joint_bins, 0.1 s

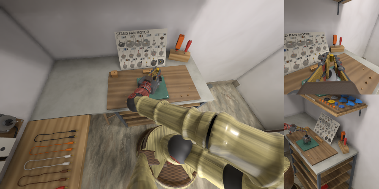R joints -53 -42 50 119 -86 71 121, 443 115 229, 88 -40 -25, -39 -92 7, 13. Torso joints 24. Camera 36 193 677, 48 2 -88, 3 -100 0

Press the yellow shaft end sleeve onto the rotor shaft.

126 129 133 128 123 132 138 1 128
